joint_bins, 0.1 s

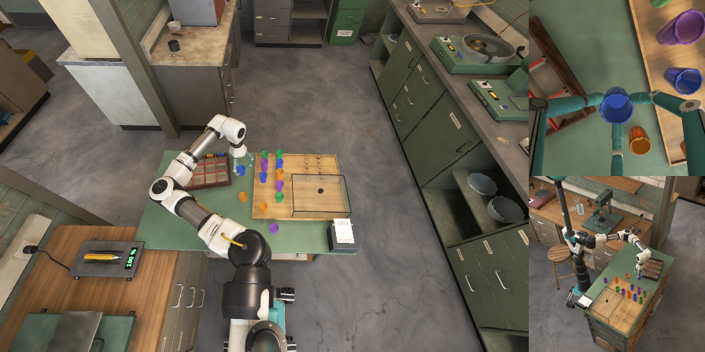R joints 79 28 89 94 -81 -97 105, 125 -698 112, -1 1 -100, -69 73 1, 38, tips 0 -25 199, 21 13 199, -23 14 199. Torso joints 438. Base. Head -88 58. Camera -18 -80 1050, 2 -52 -85, -100 -3 0

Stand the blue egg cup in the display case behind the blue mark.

129 130 127 113 129 129 140 35 128 128 128 128 128 128 128 128 128 128 128 128 128 128 128
